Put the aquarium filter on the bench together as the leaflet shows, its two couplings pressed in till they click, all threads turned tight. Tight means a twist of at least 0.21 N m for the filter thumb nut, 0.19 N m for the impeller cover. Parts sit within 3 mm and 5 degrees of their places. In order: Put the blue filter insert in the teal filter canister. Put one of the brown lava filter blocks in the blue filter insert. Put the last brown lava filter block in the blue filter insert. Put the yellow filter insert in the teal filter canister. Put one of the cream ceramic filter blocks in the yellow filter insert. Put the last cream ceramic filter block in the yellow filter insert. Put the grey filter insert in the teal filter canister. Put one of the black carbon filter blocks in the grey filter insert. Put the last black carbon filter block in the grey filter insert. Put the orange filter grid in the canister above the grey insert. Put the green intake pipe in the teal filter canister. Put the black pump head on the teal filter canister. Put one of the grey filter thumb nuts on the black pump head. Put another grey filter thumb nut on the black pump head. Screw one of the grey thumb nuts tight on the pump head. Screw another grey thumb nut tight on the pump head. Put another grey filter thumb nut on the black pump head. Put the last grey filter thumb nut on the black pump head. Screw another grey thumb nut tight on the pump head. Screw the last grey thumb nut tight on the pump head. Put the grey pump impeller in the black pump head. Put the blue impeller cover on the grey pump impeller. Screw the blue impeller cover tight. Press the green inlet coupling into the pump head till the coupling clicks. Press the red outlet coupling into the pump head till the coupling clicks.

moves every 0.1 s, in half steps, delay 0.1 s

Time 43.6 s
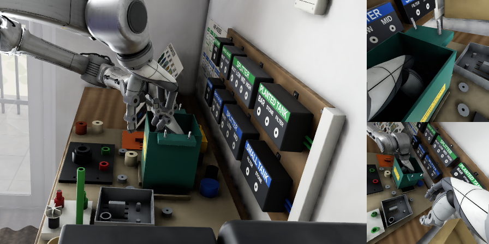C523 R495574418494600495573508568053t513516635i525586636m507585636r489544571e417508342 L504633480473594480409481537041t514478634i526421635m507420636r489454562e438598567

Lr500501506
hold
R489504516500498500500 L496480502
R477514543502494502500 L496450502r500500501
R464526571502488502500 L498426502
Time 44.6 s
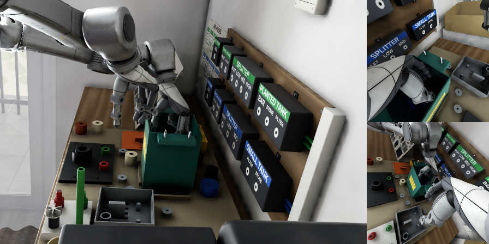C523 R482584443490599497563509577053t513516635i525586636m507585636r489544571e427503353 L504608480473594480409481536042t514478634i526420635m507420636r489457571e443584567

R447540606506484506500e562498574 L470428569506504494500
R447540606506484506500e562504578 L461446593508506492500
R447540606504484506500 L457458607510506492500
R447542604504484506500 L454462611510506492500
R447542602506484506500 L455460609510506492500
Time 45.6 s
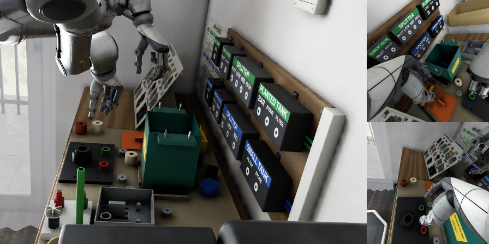C523 R454607500479598497535510593053t513516635i525586636m507585636r489544571e457512400 L484580530487599496410489542042t514478634i526420635m507420636r489457571e416567603

R449540602504484506500e523546611 L461468589510504494500
R449540604504484506500e512544612 L470474565508504496500
R451540603504484506500e502542612 L483484539
R451542601504486506500e492542614 L492494514502500500500
R459548585504488506500e491546596 L498496500
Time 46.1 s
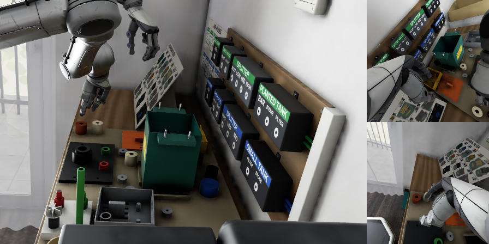C523 R439619528473596494519511597053t513516635i525586636m507585636r489544571e461522430 L476573552492600503411492545042t514478634i526420635m507420636r489457571e399561613

R472556557504492504500e498558568
R485546528e505552534 L498498496
R496522508e506532512
R500504500502500498500e504514502
Re502506500
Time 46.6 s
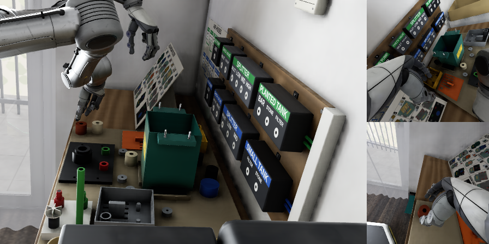C523 R432630542470595494513511599053t513516635i525586636m507585636r489544571e460533446 L476573552492600504411491544042t514478634i526420635m507420636r489457571e399561614

hold
hold
hold
hold
L498498494
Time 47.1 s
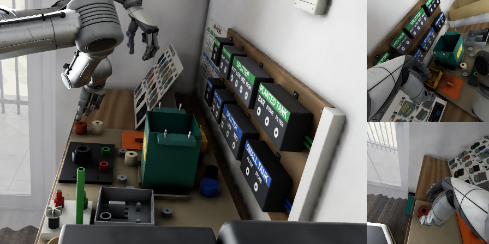C523 R433630542470595494512510599053t513516635i525586636m507585636r489544571e460534446 L476573552492600504411491544042t514478634i526420635m507420636r489457571e399561614

hold
L498498496
hold
hold
R496520496t500502500i500498500m500498500
R496540496500500502500
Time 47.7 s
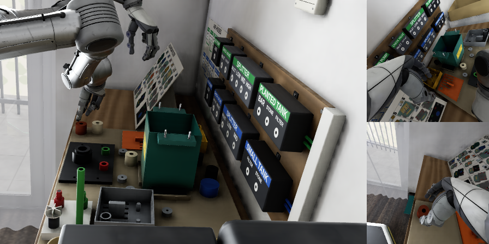C523 R433631542470595494512510599053t513516635i525586636m507585636r489544571e460534446 L476573552492600504411491544042t514478634i526420635m507420636r489457571e399561613

R498544496 L500498496
R498538496
R496522498
R496506498
hold
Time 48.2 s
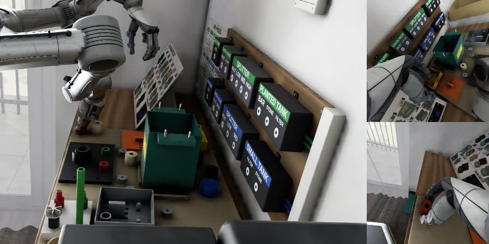C523 R432640542469595494512510599049t513518635i525584636m507584636r489544571e463544446 L476573551492600504411491544042t514478634i526420635m507420636r489457571e399561613

hold
Rt501503500i500498500m500497500 L498498498
Rt501506500i500495500m500494500
Ri500495500m500494500
Rt501506500i500494500m500494500
Rt501506500i500494500m500494500
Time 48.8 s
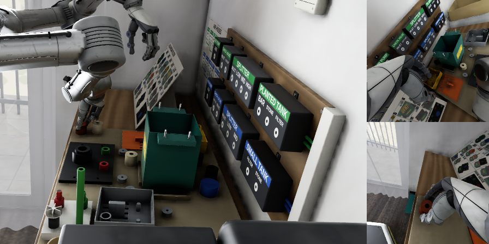C523 R432640542469595494512510599040t514523635i525580636m507578636r489544571e463545446 L476573552492600504411491544042t514478634i526420635m507420636r489457571e399561613

Rt501506500i500494500m500494500
Rt500501499i500494499m500499499
Rt501504499i500498500m500497499
Rt501511498i500497499m499495498r500500499
Rt502517497i499495499m499492498r500500497
